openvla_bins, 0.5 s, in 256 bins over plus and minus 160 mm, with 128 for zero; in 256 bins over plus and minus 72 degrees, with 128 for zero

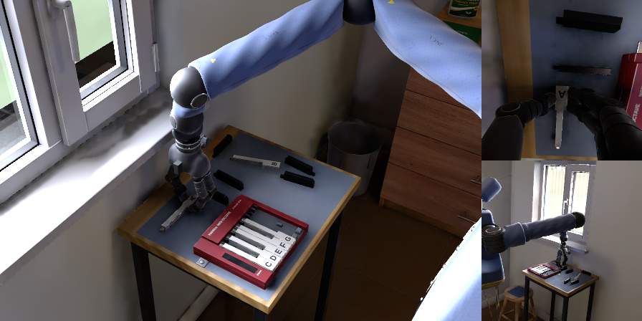R -131 99 1538, -3 76 65, 83 38 -41, 18, tips 0 -21 176, 15 19 178, -15 19 178. Base. Camera 1098, 2 -76 -65

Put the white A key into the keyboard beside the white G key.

143 97 92 127 137 135 5 128 128 128 128 128 128 128 128 128 128 128 128
